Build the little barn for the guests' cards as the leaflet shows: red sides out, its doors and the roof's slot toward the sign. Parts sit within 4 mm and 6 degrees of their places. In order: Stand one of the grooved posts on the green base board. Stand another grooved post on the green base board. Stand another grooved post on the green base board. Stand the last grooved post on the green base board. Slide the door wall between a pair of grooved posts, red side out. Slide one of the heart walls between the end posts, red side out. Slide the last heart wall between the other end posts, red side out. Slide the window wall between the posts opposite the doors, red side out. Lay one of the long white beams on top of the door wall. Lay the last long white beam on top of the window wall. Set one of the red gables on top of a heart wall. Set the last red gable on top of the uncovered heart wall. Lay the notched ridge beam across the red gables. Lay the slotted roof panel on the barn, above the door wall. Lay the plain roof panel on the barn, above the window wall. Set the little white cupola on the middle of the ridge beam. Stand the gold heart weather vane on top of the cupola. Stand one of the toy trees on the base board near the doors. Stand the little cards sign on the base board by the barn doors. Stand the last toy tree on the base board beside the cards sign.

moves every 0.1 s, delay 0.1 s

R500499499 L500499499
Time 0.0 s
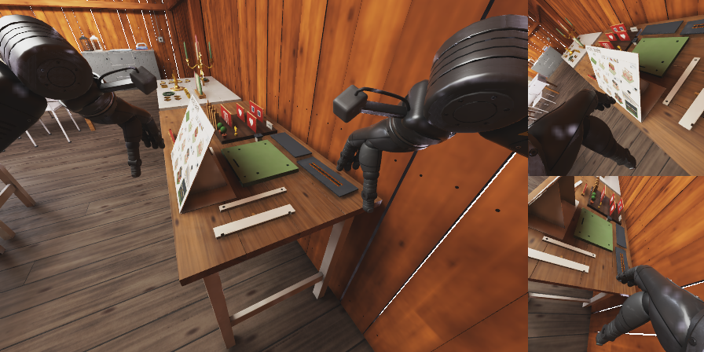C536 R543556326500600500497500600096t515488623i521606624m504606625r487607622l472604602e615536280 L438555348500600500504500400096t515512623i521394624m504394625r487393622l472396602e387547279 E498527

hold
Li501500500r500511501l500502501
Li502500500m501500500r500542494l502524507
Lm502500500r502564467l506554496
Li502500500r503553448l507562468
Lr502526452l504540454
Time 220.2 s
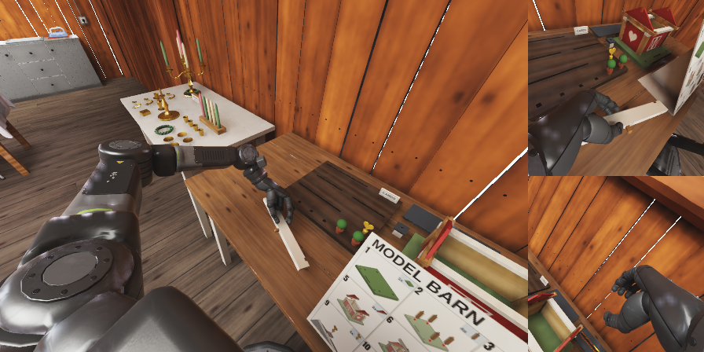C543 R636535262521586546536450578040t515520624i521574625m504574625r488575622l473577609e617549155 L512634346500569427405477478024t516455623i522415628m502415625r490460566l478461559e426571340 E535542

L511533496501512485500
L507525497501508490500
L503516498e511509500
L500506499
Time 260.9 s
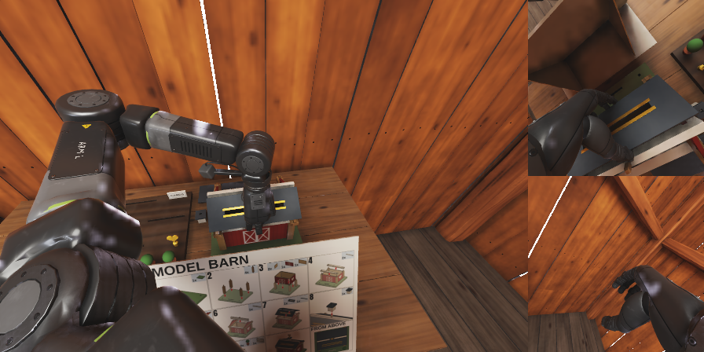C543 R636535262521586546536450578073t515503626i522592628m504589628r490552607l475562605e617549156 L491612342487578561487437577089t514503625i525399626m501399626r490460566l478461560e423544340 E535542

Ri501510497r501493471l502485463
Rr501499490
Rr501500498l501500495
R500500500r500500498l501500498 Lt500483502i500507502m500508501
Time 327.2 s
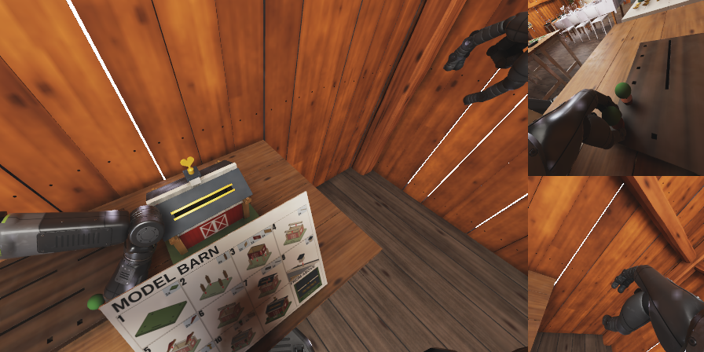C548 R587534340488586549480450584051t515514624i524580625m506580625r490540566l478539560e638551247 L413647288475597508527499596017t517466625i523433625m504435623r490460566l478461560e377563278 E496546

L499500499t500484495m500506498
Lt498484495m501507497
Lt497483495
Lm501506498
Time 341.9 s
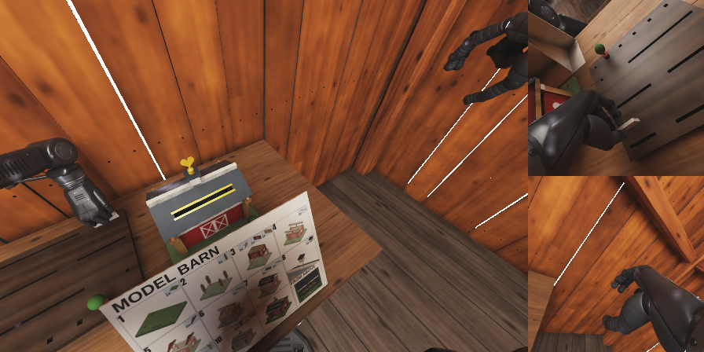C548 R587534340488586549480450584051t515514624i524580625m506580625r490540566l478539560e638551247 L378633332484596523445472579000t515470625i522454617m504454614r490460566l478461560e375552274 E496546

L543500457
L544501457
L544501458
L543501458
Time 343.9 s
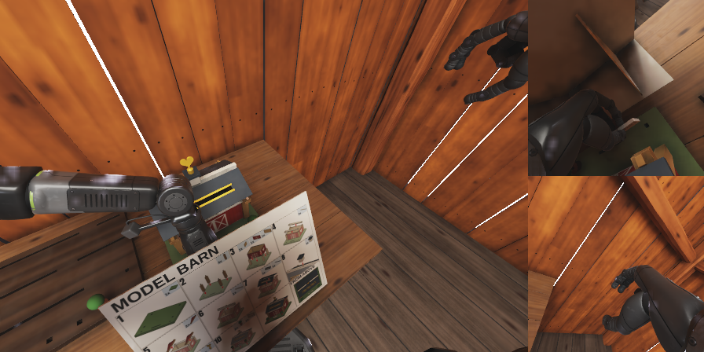C548 R587534340488586549480450584051t515514624i524580625m506580625r490540566l478539560e638551247 L462637307484596522446473579000t515470625i522454617m504454614r490460566l478461560e392554295 E496546

L524502524
L518502522e522502515
L513503517e517501511
L508502513
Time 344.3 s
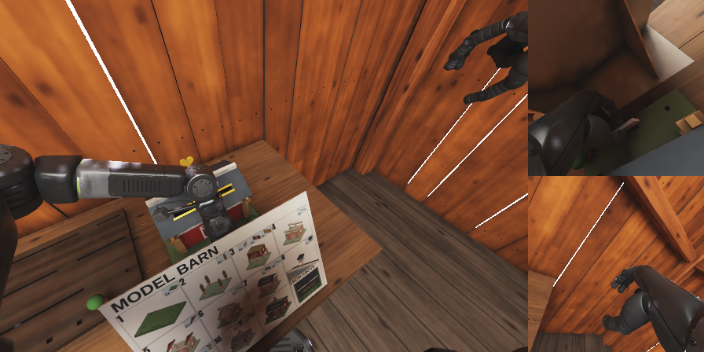C548 R587534340488586549480450584051t515514624i524580625m506580625r490540566l478539560e638551247 L470638315484596522446473579000t515470625i522454617m504454614r490460566l478461560e400556301 E496546

L504501507
hold
hold
hold
L499500500500501500500
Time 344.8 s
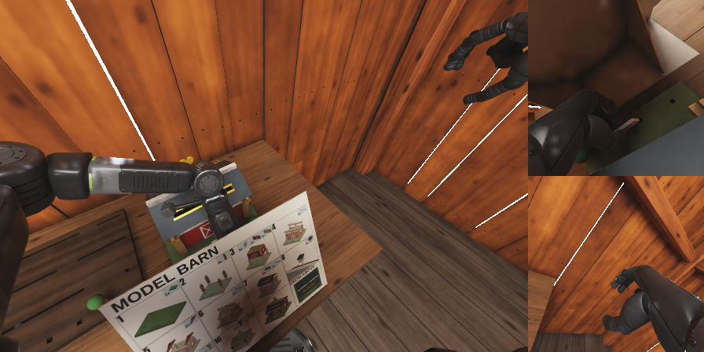C548 R586534340488586549480450584051t515514624i524580625m506580625r490540566l478539560e638551247 L472639318484596522446473579000t515470625i522454617m504454614r490460566l478461560e403556303 E496546

L498502500499502500500
L498503499499503500500
L497504499499503500500
L497504499499503500500
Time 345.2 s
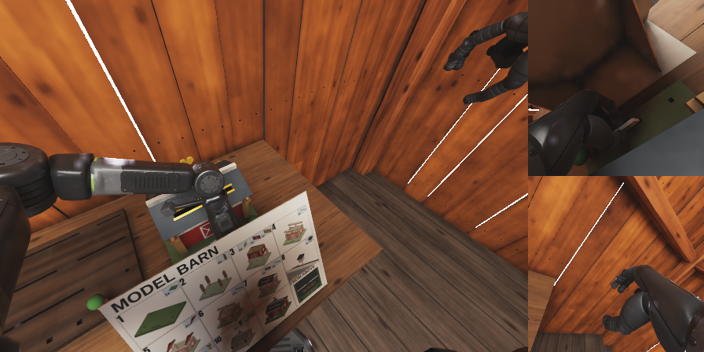C548 R587534340488586549480450584051t515514624i524580625m506580625r490540566l478539560e638551247 L471640318485596522448473581000t515470625i522454617m504454614r490460566l478461560e403557303 E496546

L498504499
L499503500
L500503500
L500504500
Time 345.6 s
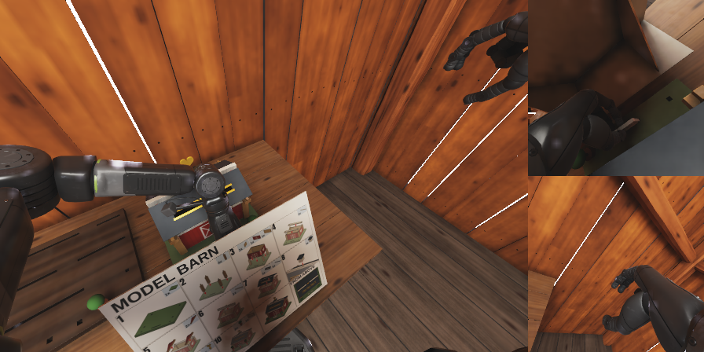C548 R587534340488586549480450584051t515514624i524580625m506580625r490540566l478539560e638551247 L471641318485597521450474582000t515470625i522454617m504454614r490460566l478461560e404558303 E496546

L499505499
L499506499
L499507500
L500506500
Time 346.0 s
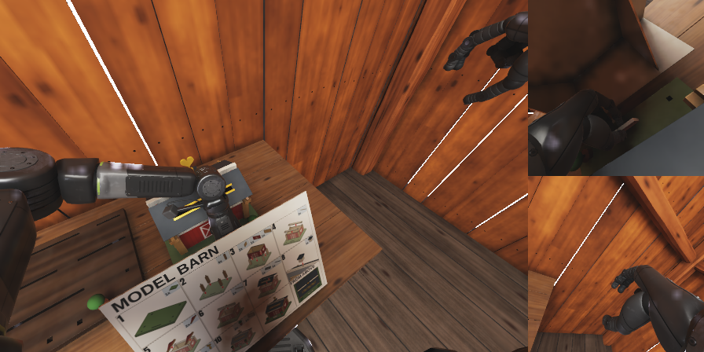C548 R587534340488586549480450584051t515514624i524580625m506580625r490540566l478539560e638551247 L471644318485597521450474582000t516470625i522454617m504455614r490460566l478461560e404559303 E496546

L500505500
L499504500
hold
Lt499495499i498505498m501505498
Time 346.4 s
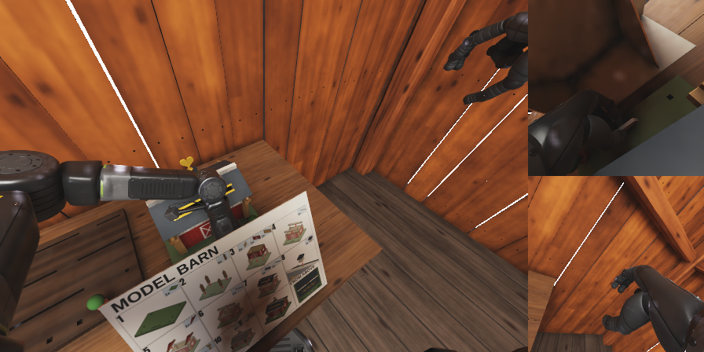C548 R587534340488586549480450584051t515514624i524580625m506580625r490540566l478539560e638551247 L471645318485597521450474582000t515470625i522454617m504455614r490460566l478461560e404561303 E496546

Lt499492498
Lt499489498
Lt500490498i500503498
Lt500496500i500500499m500501500
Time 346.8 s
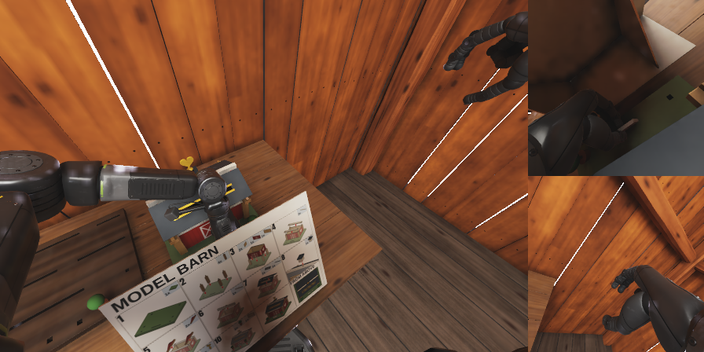C548 R586534340488586549480450584051t515514624i524580625m506580625r490540566l478539560e638551247 L471645318485597521450474582000t515471626i521456617m505456614r490460566l478461560e404561303 E496546

Lt500500499i500499500m500499500
Lt500501499i500498500m500498500
Lt500502499i501497501m499497500
Lt500502500i501497501m499497501
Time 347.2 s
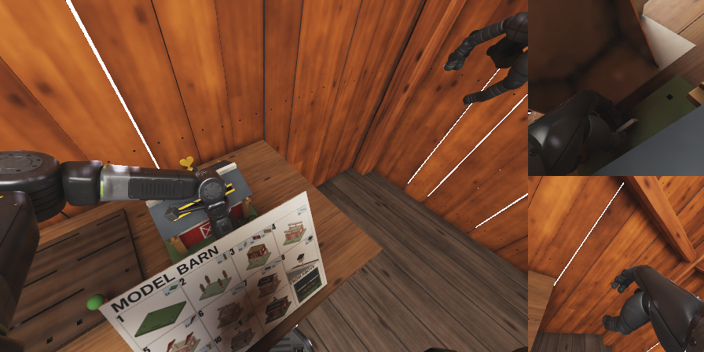C548 R586534340488586549480450584051t515514624i524580625m506580625r490540566l478539560e638551247 L471646318485597521450474582004t515473625i521454617m505454614r490460566l478461560e404561303 E496546

Lt500506500i501492503m499492504
Lt500509499i502480506m499480508
Lt500509500i502476507m500476509
Lt500506500i501481505m501480507
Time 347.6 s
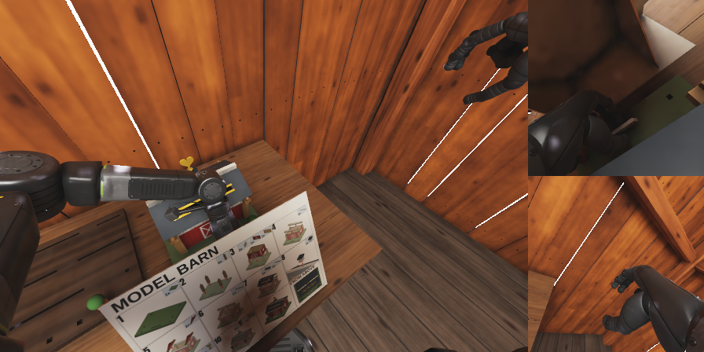C548 R586534340488586549480450584051t515514624i524580625m506580625r490540566l478539560e638551247 L471646318485597521450474582029t515481624i523436623m503437621r490460566l478461560e404561303 E496546

Lt500502500i500489503m503488504
Li500495501
Lm502497501
hold
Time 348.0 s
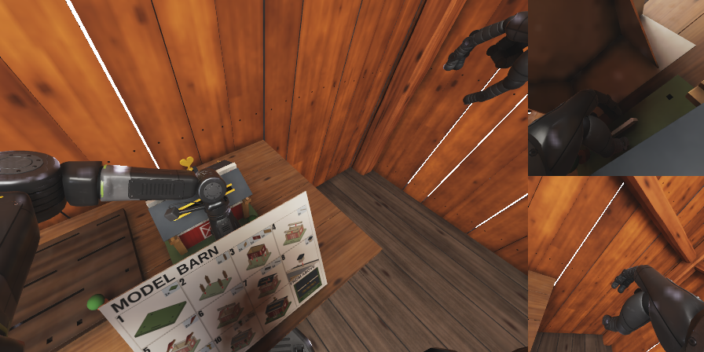C548 R586534340488586549480450584051t515514624i524580625m506580625r490540566l478539560e638551247 L471646318485597521450474582043t515483624i524425625m506425625r490460566l478461560e404561303 E496546

Li500499500
hold
hold
L500496499
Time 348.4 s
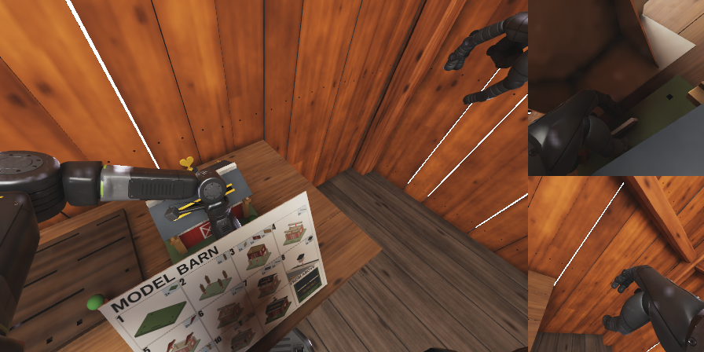C548 R586534340488586549480450584051t515514624i524580625m506580625r490540566l478539560e638551247 L471646318485597521450474582044t515483624i524424625m506424625r490460566l478461560e404561303 E496546

L500491498
L501485497
L501480495e498487500
L498479491e495486498
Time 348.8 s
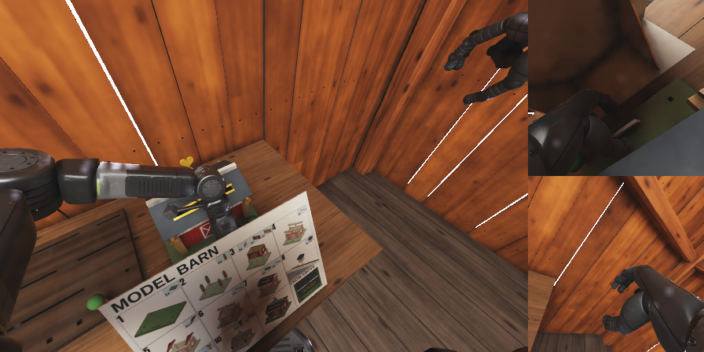C548 R587534340488586549480450584051t515514624i524580625m506580625r490540566l478539560e638551247 L472641317485597522450474582044t515483624i524424625m506424625r490460566l478461560e404558303 E496546

L492480487e489487494
L481484481e479489487
L471488476e471491480
L462491472e463491472
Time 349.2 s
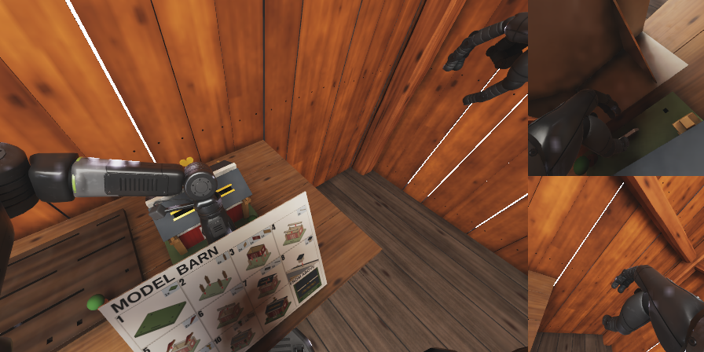C548 R586534340488586549480450584051t515514624i524580625m506580625r490540566l478539560e638551247 L467635311485596522450474582044t515483624i524424625m506424625r490460566l478461560e399554300 E496546

L458493470e462492467
L456493469
L456493469
L457493470
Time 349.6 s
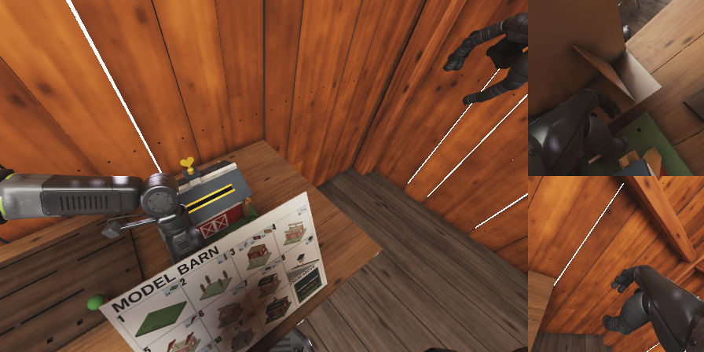C548 R587534340488586549480450584051t515514624i524580625m506580625r490540566l478539560e638551247 L451632299486597522450474582044t515483624i524424625m506424625r490460566l478461560e384551287 E496546

L458494472499502501500
L460495475497507502500
L462496481496513504500
L464497486494520505500e493495485
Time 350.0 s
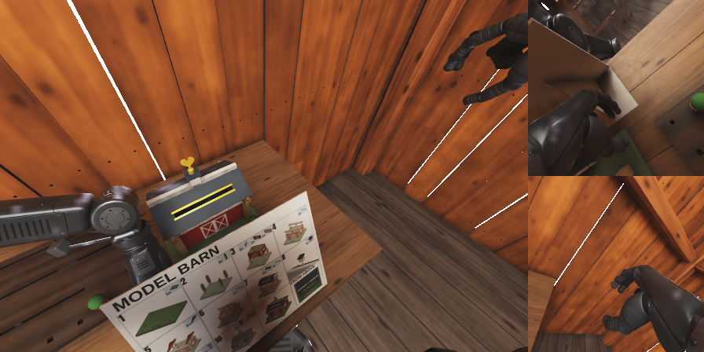C548 R587534340488586549480449584051t515514624i524580625m506580625r490540566l478539560e638551248 L435630289486597521455475586044t515483624i524424625m506424625r490460566l478461560e372551269 E496546

L466498490493525507500
L467498493492527508500
L468498493492528508500
L468499494492528507500
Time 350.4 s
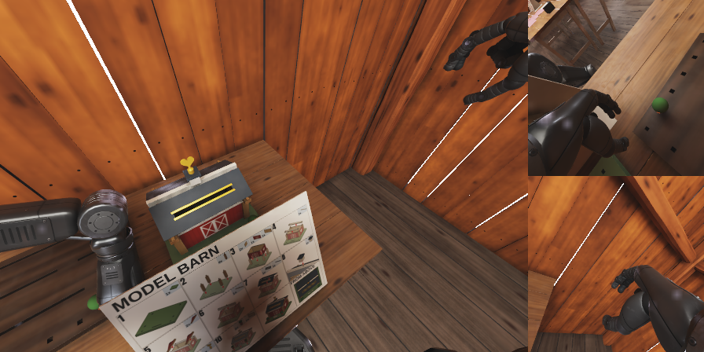C548 R587534340488586549480450584051t515514624i524580625m506580625r490540566l478539560e638551247 L419629284483597517493482598044t515483624i524424625m506424625r490460566l478461560e370549264 E496546

L468499493492529507500
L467499493492529508500
L469499493493528508500e498498496
L473502494494524507500e498498496
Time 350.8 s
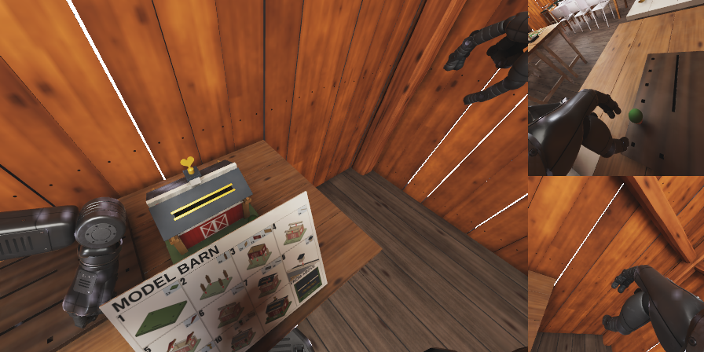C548 R587534340488586549480450584051t515514624i524580625m506580625r490540566l478539560e638551247 L408629281481597514528492596044t515483624i524424625m507424625r490460566l478461560e369549263 E496546

L478506495495519505500
L486508498496512503500
L493508499498506502500
hold
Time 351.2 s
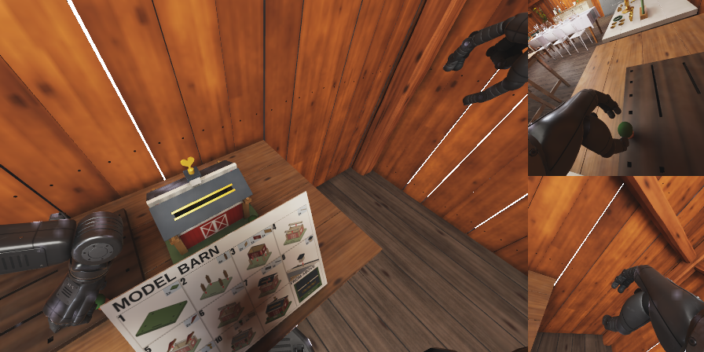C548 R587534340488586549480450584051t515514624i524580625m506580625r490540566l478539560e638551248 L401631279478597513550500587044t515483624i524424625m506424625r490460566l478461560e368550261 E496546

L499501500500501501500
hold
L500500501500500500500
L500500501
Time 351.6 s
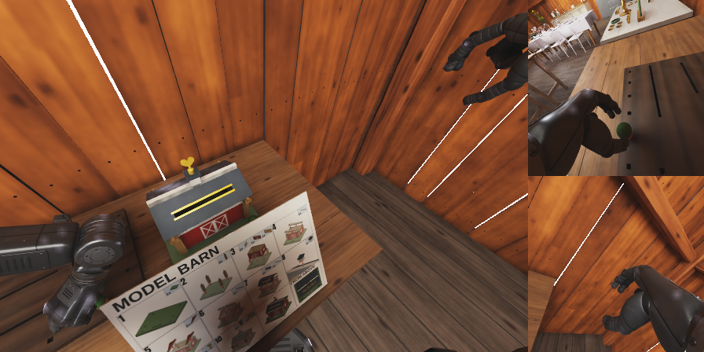C548 R587534340488586549480450584051t515514624i524580625m506580625r490540566l478539560e638551247 L400632279477597513551500586044t515483624i524424625m506424625r490460566l478461560e369550262 E496546

L500502501t500502500i500498500m500497500
L499505502
L499511502m500498500
L500518502e501510505
L500524501e502515506
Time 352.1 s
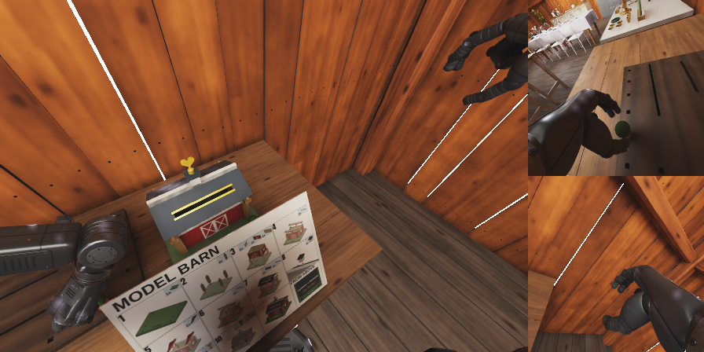C548 R587534340488586549480450584051t515514624i524580625m506580625r490540566l478539560e638551247 L400635279477597513550500586047t515485624i524422625m507422625r490460566l478461560e369552264 E496546

L500527501
L500524501
L500519501
L500512501
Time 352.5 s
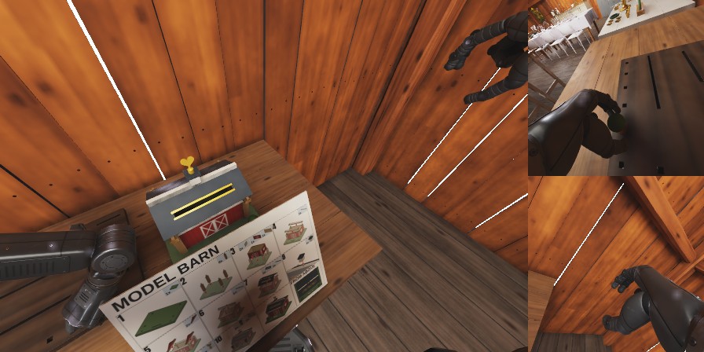C548 R587534340488586549480450584051t515514624i524580625m506580625r490540566l478539560e638551247 L400644280477597513550500586048t515485624i524422625m507422625r490460566l478461560e371556267 E496546

L500506500e500506499
hold
hold
hold
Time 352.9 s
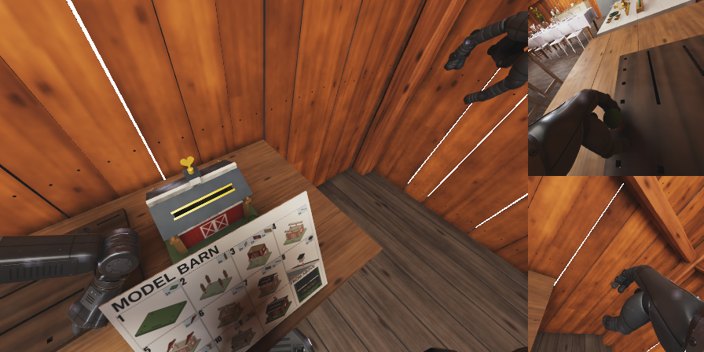C548 R587534340488586549480450584051t515514624i524580625m506580625r490540566l478539560e638551247 L400647279477597513550500586048t515485624i524422625m507422625r490460566l478461560e371558267 E496546

hold
hold
hold
L500500502
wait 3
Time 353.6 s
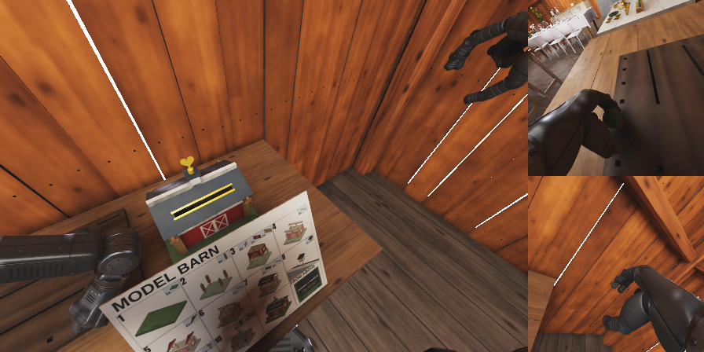C548 R587534340488586549480450584051t515514624i524580625m506580625r490540566l478539560e638551247 L400647280477597513551500586048t515485624i524422625m507422625r490460566l478461560e371558267 E496546

Lt501488501i498504501m497504501
Lt501487500i499508499m497506500
Lt501487500i499509499m498508498
L500500500t502486499i500509499m498508498
Lt502486498i500507499m499508497
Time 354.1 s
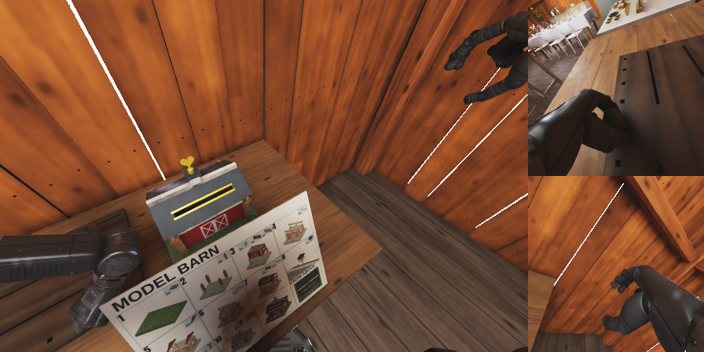C548 R587534340488586549480450584051t515514624i524580625m506580625r490540566l478539560e638551248 L400647280478597513551500586028t516472625i522430625m504428625r490460566l478461560e371558267 E496546

Lt502486498i500507499m500507498
Lt502484496i499508498m501507498
Lt501484496m501506499
Lt500484496m501506499
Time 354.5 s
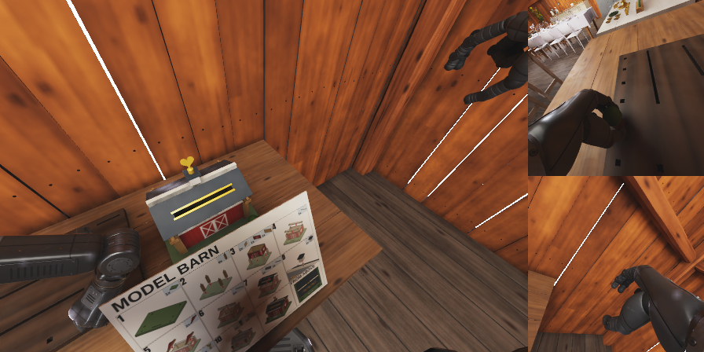C548 R587534340488586549480450584051t515514624i524580625m506580625r490540566l478539560e638551247 L401647280478597513551500586017t517466625i523432625m503435622r490460566l478461560e371558267 E496546

Lt498484495
Lt498483495m501506498
Lm500506498
hold
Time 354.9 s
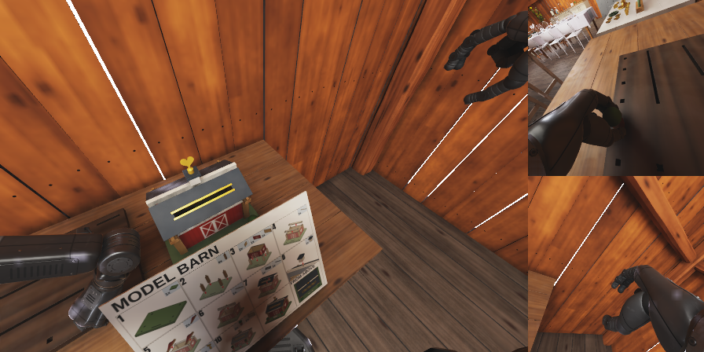C548 R587534340488586549480450584051t515514624i524580625m506580625r490540566l478539560e638551247 L401647280478597513551500586016t516466625i522433625m504436623r490460566l478461560e371558267 E496546

L499498500
L499493500
L500486499
L500478499
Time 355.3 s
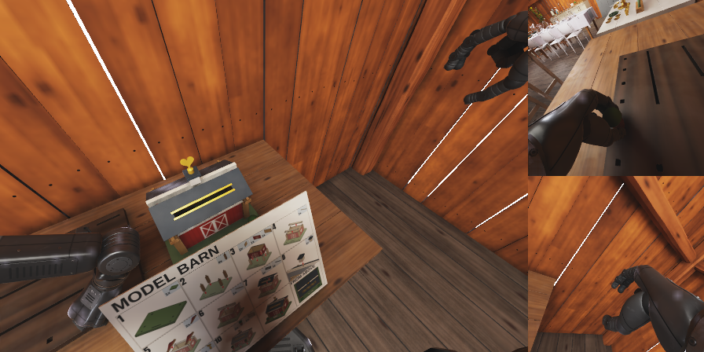C548 R587534340488586549480450584051t515514624i524580625m506580625r490540566l478539560e638551247 L401646280478597513551500586016t515465626i522433625m503436623r490460566l478461560e371558267 E496546

L504476501500500500500
L511479505501501500500
L520486509500502500500
L530493513500504500500
